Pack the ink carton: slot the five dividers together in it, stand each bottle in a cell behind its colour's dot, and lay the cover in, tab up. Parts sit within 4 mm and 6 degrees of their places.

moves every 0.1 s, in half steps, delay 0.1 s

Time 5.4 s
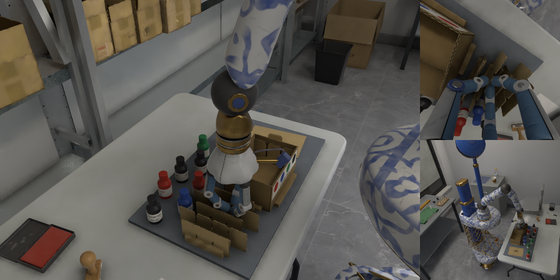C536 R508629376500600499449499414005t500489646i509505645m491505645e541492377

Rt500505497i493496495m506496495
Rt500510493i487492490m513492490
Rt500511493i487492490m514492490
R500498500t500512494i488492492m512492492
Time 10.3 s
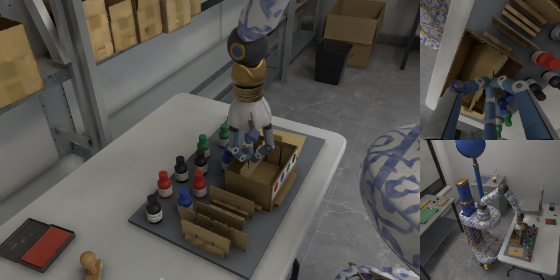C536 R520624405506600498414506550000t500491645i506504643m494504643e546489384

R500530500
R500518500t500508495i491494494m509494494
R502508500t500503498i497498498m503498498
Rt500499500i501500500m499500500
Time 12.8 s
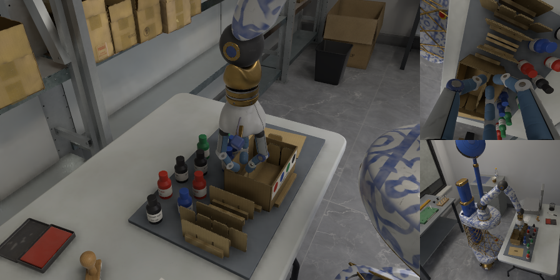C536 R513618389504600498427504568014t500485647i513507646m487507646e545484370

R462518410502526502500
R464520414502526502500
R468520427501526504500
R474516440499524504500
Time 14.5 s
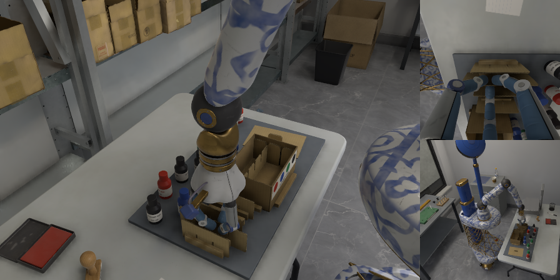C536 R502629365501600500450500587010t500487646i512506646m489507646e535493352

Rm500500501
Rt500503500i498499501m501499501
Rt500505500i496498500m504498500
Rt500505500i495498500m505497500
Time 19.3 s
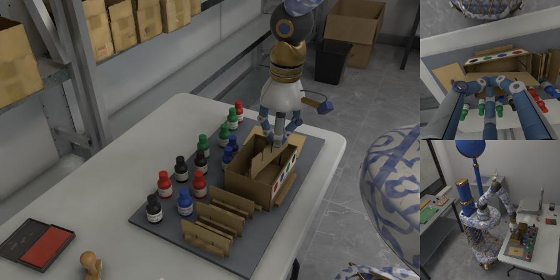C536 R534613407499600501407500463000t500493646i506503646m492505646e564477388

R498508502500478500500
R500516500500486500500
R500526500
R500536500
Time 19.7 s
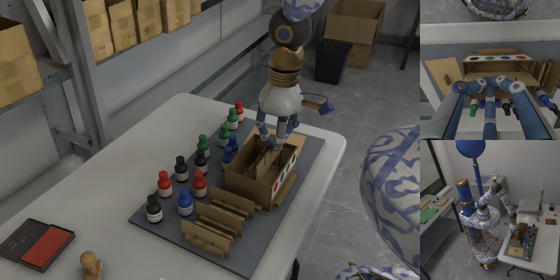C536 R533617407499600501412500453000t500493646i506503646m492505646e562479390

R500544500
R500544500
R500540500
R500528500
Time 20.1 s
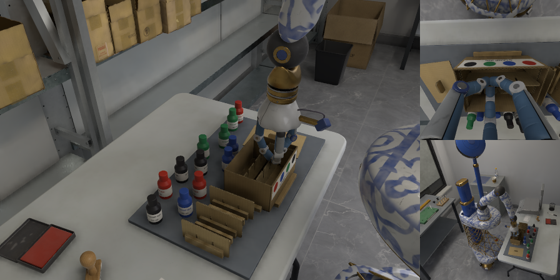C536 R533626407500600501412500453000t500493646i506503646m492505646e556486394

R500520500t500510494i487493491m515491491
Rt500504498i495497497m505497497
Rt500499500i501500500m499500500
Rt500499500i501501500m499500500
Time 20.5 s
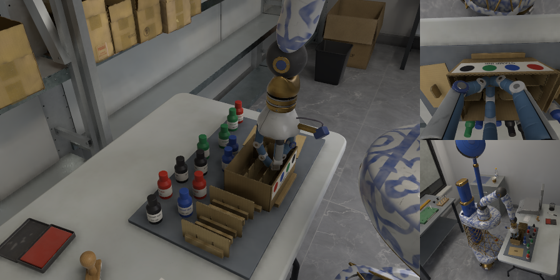C536 R533629407499600501412500453001t500492646i507503646m491506647e555488394

Rt500498500i501501500m499501500
Rt500498500i502501500m499501500
Rt500494500i505503500m496502499
Rt500493500i507505500m494503499
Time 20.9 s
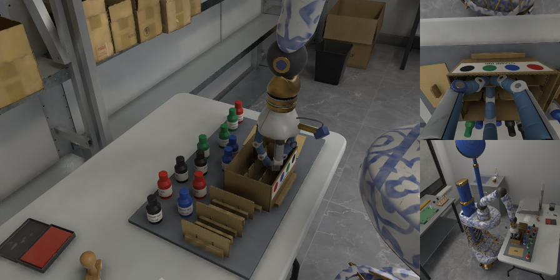C536 R533629407499600501412500453005t500490646i509504646m489507647e555488394

Rm496502500
R500500500m498501500
hold
hold
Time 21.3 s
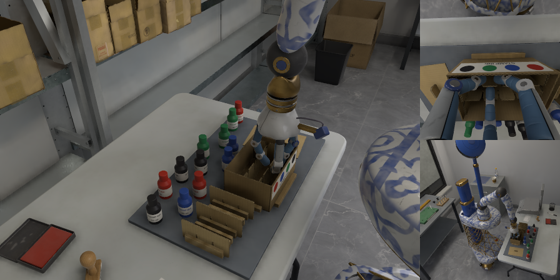C536 R533629407499600501412500453018t500483646i515508646m485509646e555488394

hold
hold
R500484500
R500468500
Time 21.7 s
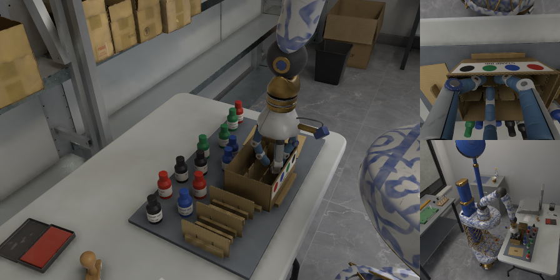C536 R533627407499600501412500453018t500483646i515509646m485509646e555487394

R500458500t500503499i496498498m504497498
R498454498500502500500t500500501i499500500m500499500
R490458488500510500500t500502499i496498498m503498498
R477468479498518500500t500499500i501501501m499501501
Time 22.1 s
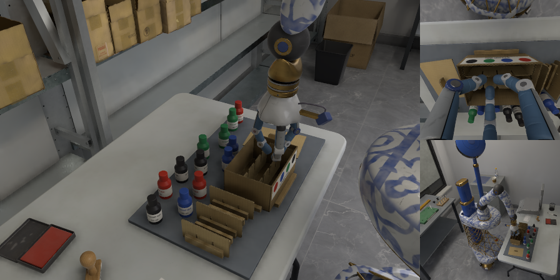C536 R532618406499600501410500456014t500484646i513508646m487507645e561480389

R461480464498524500500t500499500
R446486452498528500500
R439494443498530500500
R436502442498530500500e455512447
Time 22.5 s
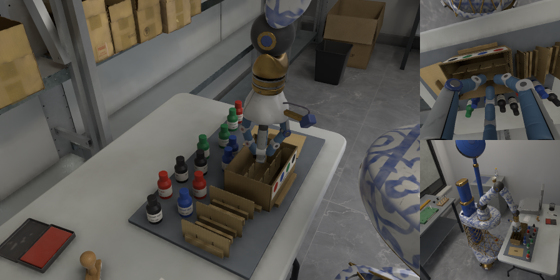C536 R522615397500600500403500475016t500484646i514508646m486508646e556479381

R441510447500528500500e454518451
R450518454500526500500
R464528467498524500500
R475534476498520500500
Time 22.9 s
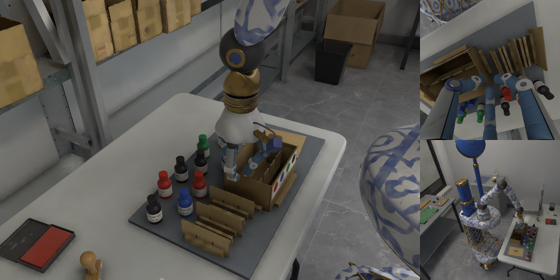C536 R511619387501600500400501496016t500484646i514508646m486508646e546484373

R488530488
R497522495500502502500
R500512498
R500504500
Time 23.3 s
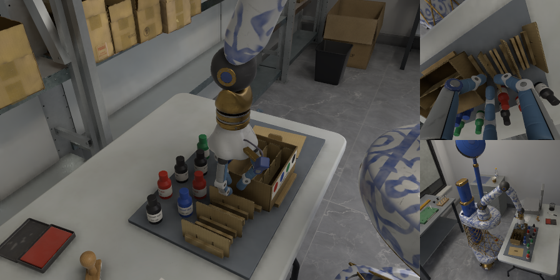C536 R509624385500600500400500500016t500484646i514508646m486508646e542488372

hold
hold
R500514500
R500528500t500502500i499499500m501499500
R500526500t500502499i497498498m503498498
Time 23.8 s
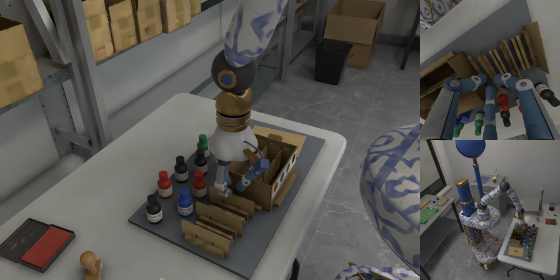C536 R509626385500600500400500500016t500484646i514508646m486508646e541490373

R500518500t500501500i499499500m501499500
Rt500503499i496498498m504498498
Rt500507497i491495496m509495496
Rt500500501i500500501m500500501
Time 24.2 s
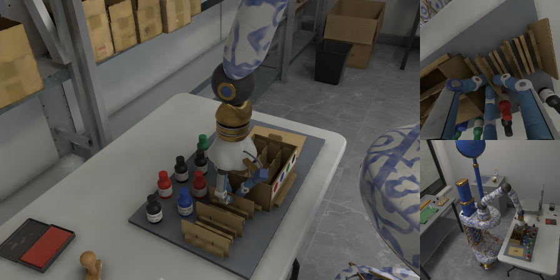C536 R509630385500600500400500500012t500486646i512507646m488507645e539492374

Rt500501501i504502502m496502502
Rt500501502
Rt500503501
Rt500504501
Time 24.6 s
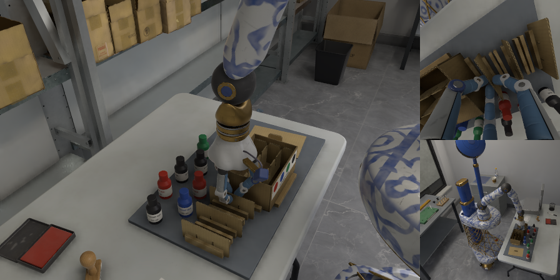C536 R509629385500600500400500500011t500489646i513507646m487507646e539492374

Rt500505500
Rt500505499
Rt500505497i494496497m506497497
R500500500t500508495i487493494m513493494
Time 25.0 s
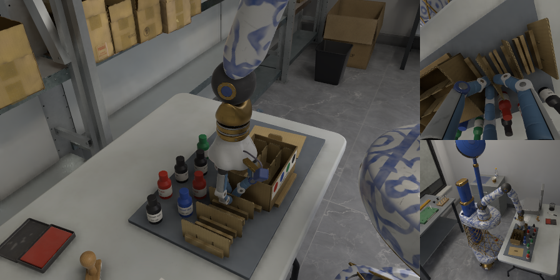C536 R509629385500600500400500500008t500494647i513508646m487507646e540492374

Rt500511493i484491491m516491491
Rt500506497i491494495m508495496
Rt500504498i494496497m504497498
R500494500t500505497i493495496m505496497
R500478500t500506496i492494495m507496496
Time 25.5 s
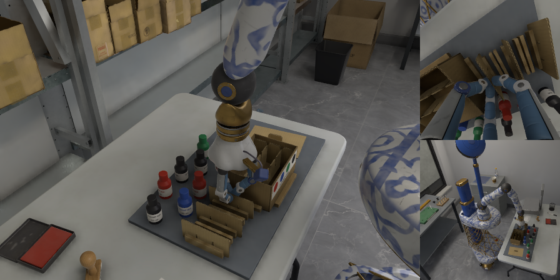C536 R509629385500600500400500500001t500495645i510506645m492505644e540492374

R500462500t500507496i491494495m508495496
R502448500
R503436505500502500500t500508496m508495495
R510434516500506500500i489493494
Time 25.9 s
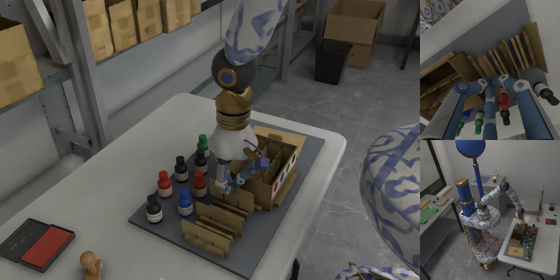C536 R509620385500600500400500500000t500495645i510506645m493504644e546484372

R522440529500512498500t500510494i488492492m510494493
R539454552500514498500t500511494i487491492m511493493
R553472570500516500500
R563488582500516500500
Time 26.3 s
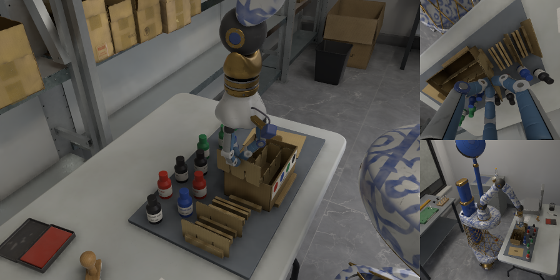C536 R515608394500600500400500509000t500496645i509505645m493504644e556477375

R563498580500516500500
R553504568500516498500
R542508557500516498500
R529508538500512500500
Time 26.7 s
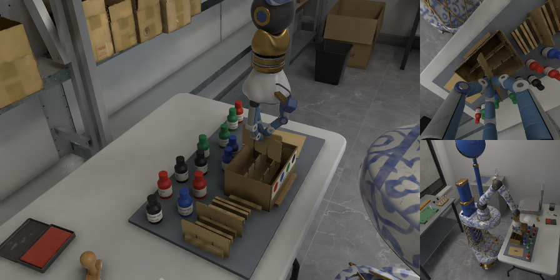C536 R528608410500600499402500522000t500496645i509505645m493504644e561476383

R519504523502508500500
R509502509
R502502502
hold
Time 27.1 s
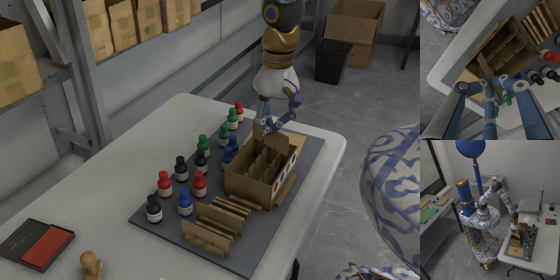C536 R532609414500600500404500526000t500496645i509505645m493504644e562477385

hold
hold
R500506502498492502500
R501512504497484506500
R502514502497486504500
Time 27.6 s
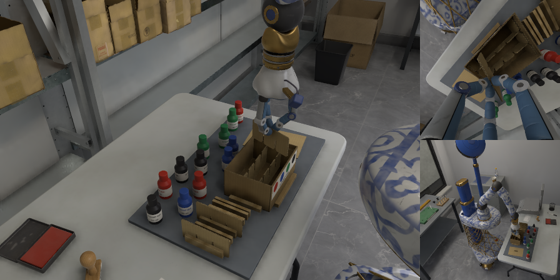C536 R532610415499600499403499522000t500496645i509505645m493504644e563478388

R500514500500490502500
R498514500500482500500
R500512502500472500500
R500512502500470500500
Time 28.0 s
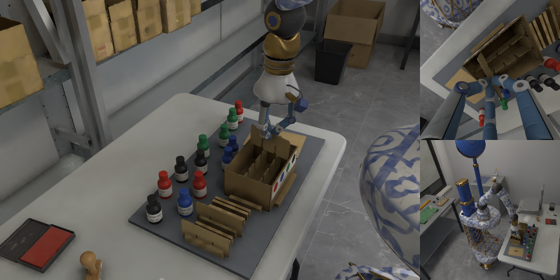C536 R532614415498600498400498509000t500496645i509505645m493504644e562480391

R500514500500472500500
R500522500500484500500
R500528500500496500500
R500530500
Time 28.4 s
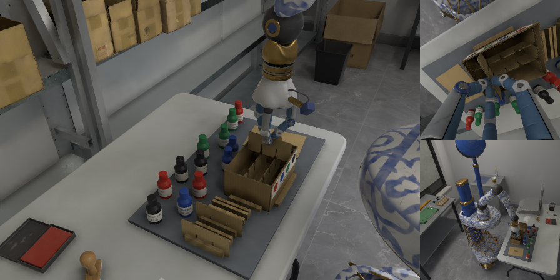C536 R532618415499600498400498493000t500496645i509505645m493504644e561483394

R500530500
R500526500
R500520500
R500514500
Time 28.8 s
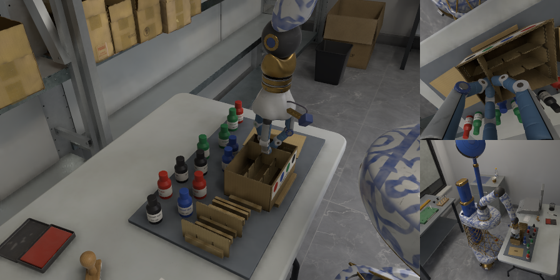C536 R531623415499600498400498493000t500496645i509505645m493504644e558486396

R500510500t500509495i491493494m509495494
R500506500t500503498i497498498m503498498
Rt500499500i501500500m499500500
Rt500499500i501500500m499501500
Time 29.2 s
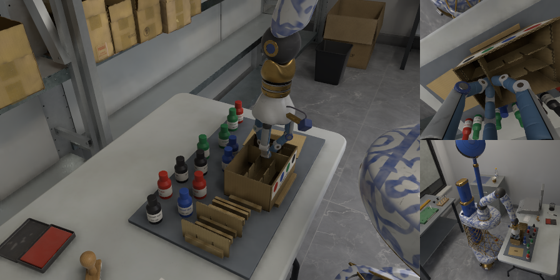C536 R532626415499600498400498493001t500495645i510506645m492505644e557488397

Rt500498500i501501500m499501500
Rt500498500i501501500m498501500
Rt500492500i504503500m496502500
Rt500490500i505503500m495502501
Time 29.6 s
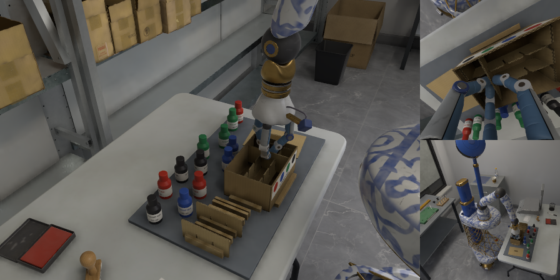C536 R531626415499600498400498493006t500492646i512507646m490506645e557488397

Rt500492501i504502501
Ri501501501
R500498500i499499501m499501501
R500490500t500498501m499501501
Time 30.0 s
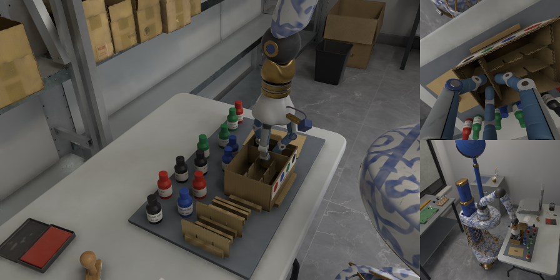C536 R531626415498600498400498493017t500484646i516509647m486507645e557488397

R500482500t500501501i498499500m501500501
R498480498502500498500t500505500i495497500m503498501
R499484494505500497500
Rt500506500i495497500m505498500
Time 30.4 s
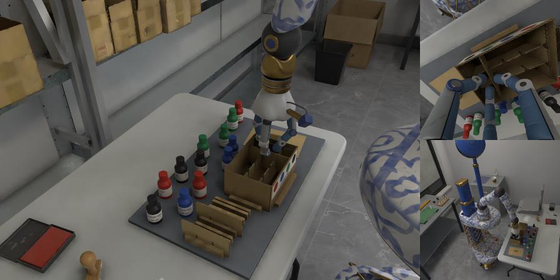C536 R531622415499600499400499493012t500486647i513507647m487507647e558485393

Rt500505500i495497500m505497500
R500508500t500505500i495497500m505497500
R500514500t500505500i495497500m505497500
R500518500t500502499i497498498m503498498
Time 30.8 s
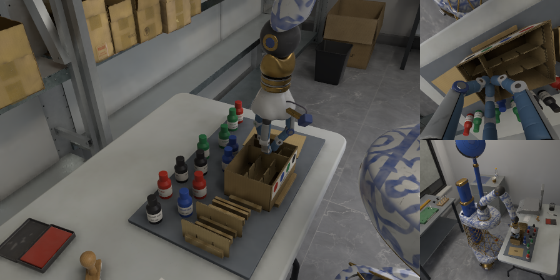C536 R531623414500600500400500493001t500492647i508504647m492504647e557486394

R500518500t500506497i492495495m508495495
R500516500
R500510500t500506497i493496496m508495495
Rt500506497i492496496m509495495
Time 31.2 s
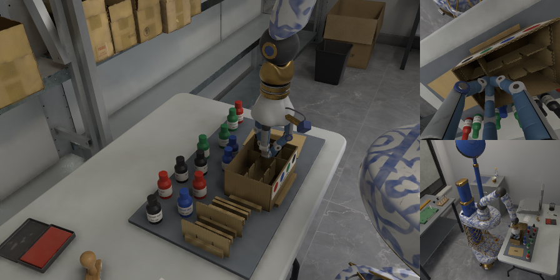C536 R531626414500600500400500493000t500493647i506503646m493504647e555488395

Ri493496496m508496496
hold
Ri492496496m509495495
R500502500t500507496i491495495m510495494
R500492500
R500480500t500506497i493496496m508496496
R500468498t500502498i497498497m504498497
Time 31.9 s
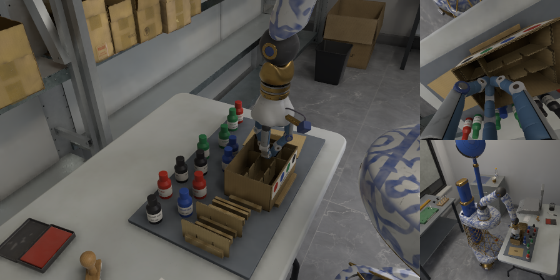C536 R531625414500600500400500493000t500493647i506503646m493504647e556486394

R498464498500496500500t500495499i503502499m498502499
R492468489500488500500t500491500i508504500m493504500
R485476480500478500500i508504501
R473484464500470498500
